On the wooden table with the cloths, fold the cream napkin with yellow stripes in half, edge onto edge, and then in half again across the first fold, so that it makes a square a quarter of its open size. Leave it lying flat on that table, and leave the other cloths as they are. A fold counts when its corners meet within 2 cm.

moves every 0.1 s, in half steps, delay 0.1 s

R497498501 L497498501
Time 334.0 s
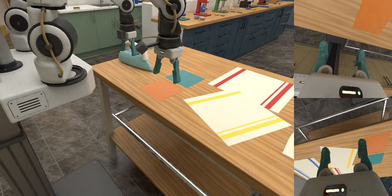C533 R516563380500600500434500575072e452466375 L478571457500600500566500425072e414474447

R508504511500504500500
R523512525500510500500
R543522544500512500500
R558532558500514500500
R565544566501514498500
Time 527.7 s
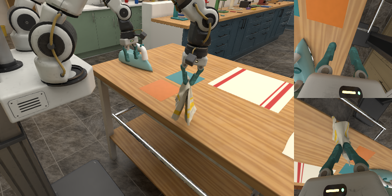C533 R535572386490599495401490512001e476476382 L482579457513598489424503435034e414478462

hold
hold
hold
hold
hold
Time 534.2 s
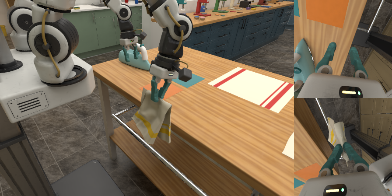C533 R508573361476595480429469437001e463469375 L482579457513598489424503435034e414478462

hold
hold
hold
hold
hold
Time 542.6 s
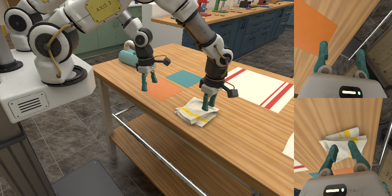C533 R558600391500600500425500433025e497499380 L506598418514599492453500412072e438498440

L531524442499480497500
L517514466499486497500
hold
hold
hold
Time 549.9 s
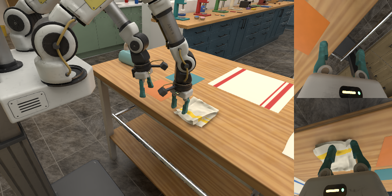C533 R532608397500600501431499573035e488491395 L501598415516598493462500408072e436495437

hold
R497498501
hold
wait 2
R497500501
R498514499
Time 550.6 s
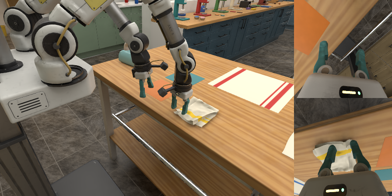C533 R532608397500600501431499573035e488491395 L501598415516598493462500408072e436495437

R498526499497498501500
R499526497
R501518498
R503510495
R501508494
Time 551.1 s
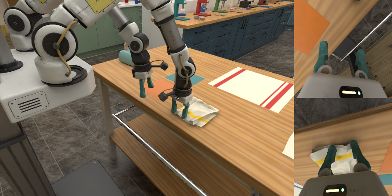C533 R533613397499600499431500572035e491495396 L501598415516598493462500408072e436495437

R501508494
R500506496
R499504497
hold
hold
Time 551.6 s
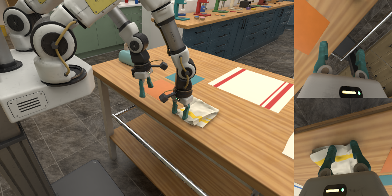C533 R534614396500600500431500572035e491496395 L500598415516598493462500408072e436495437

hold
hold
hold
R498502499500500500500
hold
hold
R498502499498500499500
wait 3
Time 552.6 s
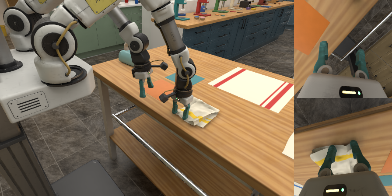C533 R534614396500600499431501572035e491495396 L500598415516598493462500408072e436495437

hold
hold
R496504498
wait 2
R499504497500500500520
R500502496
R504502493
R504504491
R504502491
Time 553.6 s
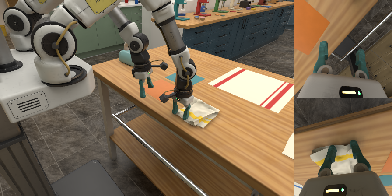C533 R534614395500600499431501572036e492496395 L500598415516598493462500408072e436495437

hold
R498502499
hold
hold
R497486501
R497472501
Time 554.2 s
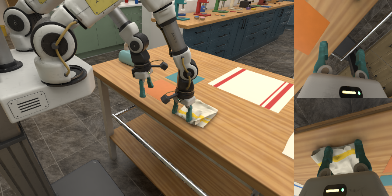C533 R535614394500600499431501572055e492496395 L500598415516598493462500408072e436495437

R504454500
R512442499
R527440495
R537446494
R528466494
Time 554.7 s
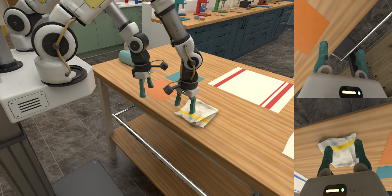C533 R539601394500600499431501572055e488490393 L500598415516598493462500408072e436495437

hold
hold
hold
R508502497501482498460
R521506495500464500460
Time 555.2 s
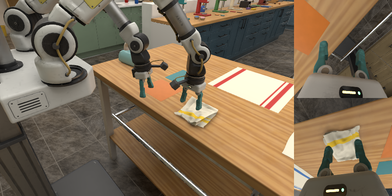C533 R542599393500600499431501572055e488489393 L500598415516598493462500408072e436495437

R531510491500454500460
R538510490500454500500
R539510488501454498460
R538510490501454498479
R531508491501454498500
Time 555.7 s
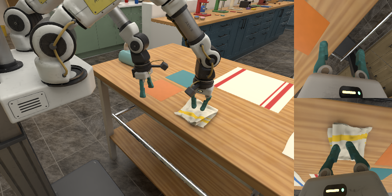C533 R550602391500600499409500542015e493495389 L501598415516598493462500408072e436495437

R523510494500456500500
R513526497500472500500
R503542499
R498548499
R499540497501500498500
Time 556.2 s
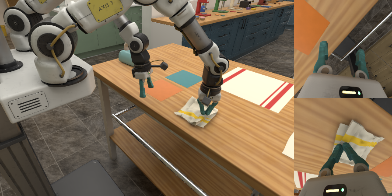C533 R556609390500600500401500515000e499504386 L500598415516598493462500408072e436495437

R498524499
R496502498
R493470496
R487444491
R469448478
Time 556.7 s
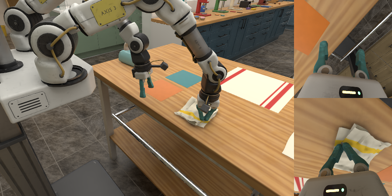C533 R556610389501600500401501515000e498502385 L501598415516598493462500408072e436495437

R452470467
R459504471
R477530484
R493544492
R500540496
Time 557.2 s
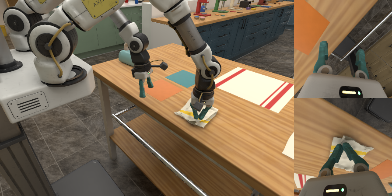C533 R548609383501600500401501515000e497499382 L500598414516598493462500408072e436495437

R499524497
R498502499
R496472500
R491448504
R466436523e463448520
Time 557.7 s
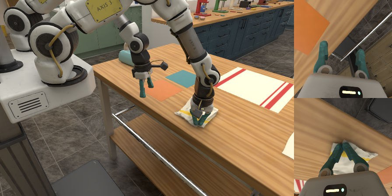C533 R549611383500600500401500515000e496497382 L501598415516598493462500408072e436495437

R437440542
R421460550
R427484544
R454498526
hold
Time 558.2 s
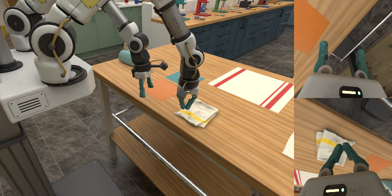C533 R535601392501600500401501515000e487486387 L500598415516598493462500408072e436495437

hold
hold
hold
hold
R504502493499480502500
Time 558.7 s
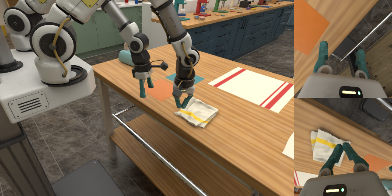C533 R533601393500600500401500515000e486486388 L501598415516598493462500408072e436495437

R512510484497460505500
R521518475498448508500
R526520470498448508500
R523520471498448508500
R520518474497448505500
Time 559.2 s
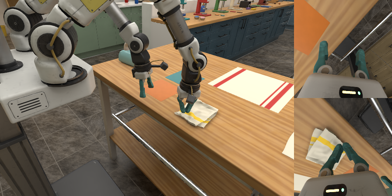C533 R538605388495600498403495478000e493492383 L501598415516598493462500408072e436495437

R514512480497450505500
R510510485499452506500
R504518491500468504500
R499530497
R498528499
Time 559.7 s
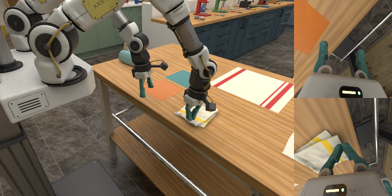C533 R541609384491599494417490445000e496497380 L500598415516598493462500408072e436495437

R497518501
R497508501
R500502500
R505498494
R512498488
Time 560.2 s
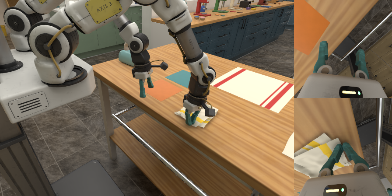C533 R542614384491599494417490445000e498500380 L500598415516598493462500408072e436495437

R515498487
R517498488
hold
R502496496
hold
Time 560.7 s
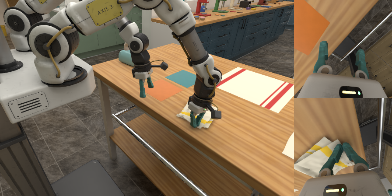C533 R546614381491599494417490445000e499502378 L501598415516598493462500408072e436495437

hold
hold
R497492501499520497536
R499486502500540496500
R498478504500548496500
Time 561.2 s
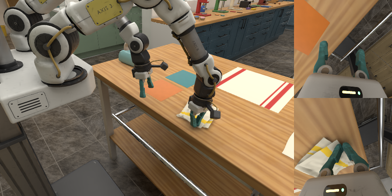C533 R546613381492600495413490452000e499502379 L501598415516598493462500408072e436495437

R496472503500548496500
R495468506500550496500
R496466509500548496500
R494466513500548496500
R492468516500548496500
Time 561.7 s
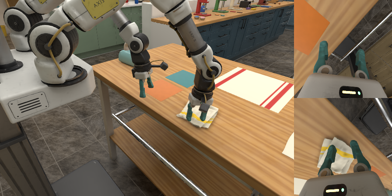C533 R545606382494600498400494494036e496496381 L500598415516598493462500408072e436495437

R490470520500550496500
R489474526500550496500
R488480530500548496500
R488486530500548496500
R488490523499548497500e488496532
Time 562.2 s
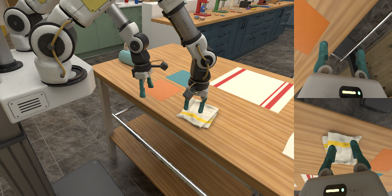C533 R543600388498600500407499537036e491491386 L500598415516598493462500408072e436495437

R491494518499546497500
R494496513499530497500
R496498504
hold
hold
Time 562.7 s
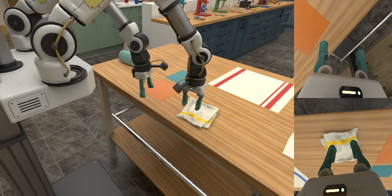C533 R542599392500600499420501560036e488490391 L500598415516598493462500408072e436495437

R496502500
R479518501502498501500
R463536502504498502500
R462546501
R472548502
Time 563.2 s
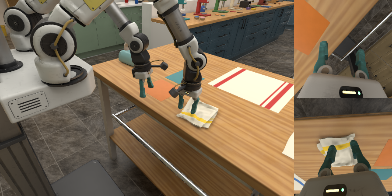C533 R538605392499600501419499559036e489490391 L500598415516598493462500408072e436495437

R486544502
R495534502
R499524502
R499516502
R497512501
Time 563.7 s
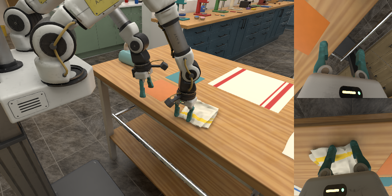C533 R536614392500600501419499559036e493496391 L500598415516598493462500408072e436495437

R497508501
R497506501
R497504501
hold
hold
hold
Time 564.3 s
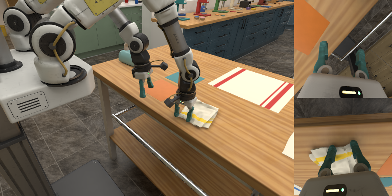C533 R536614392500600501419500559036e493496391 L500598415516598493462500408072e436495437

R497504501498500499500
hold
R497502501
R497502501500500500500
hold
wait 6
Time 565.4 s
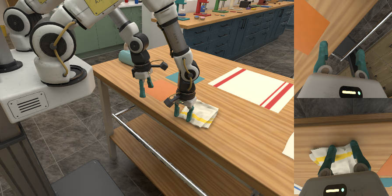C533 R536614392501600500419501559036e493496392 L500598415516598493462500408072e436495437

R497504501498500499500
hold
hold
hold
hold
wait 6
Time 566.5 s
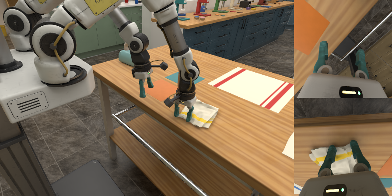C533 R536614392501600499419501559036e493496392 L500598415516598493462500408072e436495437

hold
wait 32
R497504501501500498522
R498502499
R502502496
R504502496498500499500
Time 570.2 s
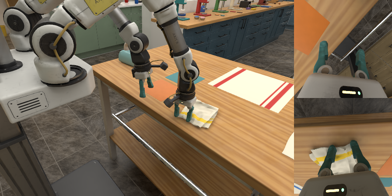C533 R536614392501600500419501559040e493495391 L500598415516598493462500408072e436495437

R504502496
R504502496
R502502496
hold
hold
hold
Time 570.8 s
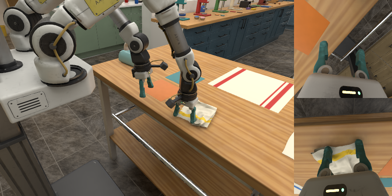C533 R537614391501600500419501559058e493496391 L500598415516598493462500408072e436495437

R498486499
R498472499
R504454500
R509442500
R521440502
R530450503
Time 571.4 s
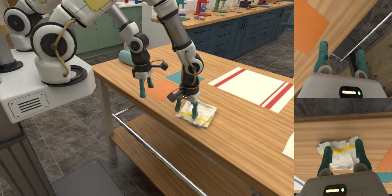C533 R539606391502600499419502559058e490491391 L501598415516598493462500408072e436495437

R521470502
hold
hold
hold
R503500499500472500489
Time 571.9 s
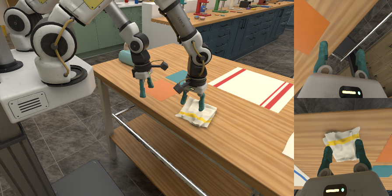C533 R543599391501600499419502559058e488489391 L501598415516598493462500408072e436495437

R513502497500444500500
R521504493500432500500
R524504492500432500500
R524506492500430500500
R522506491500432500500
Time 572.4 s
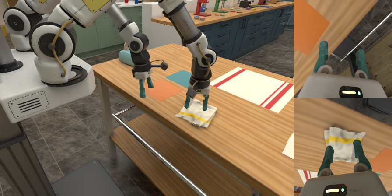C533 R548601390501600500401501514047e493493385 L501598415516598493462500408072e436495437

R525506490500430500500
R525506490500432500500
R525506490500432500500
R524504492500432500500
R524504492501430498500
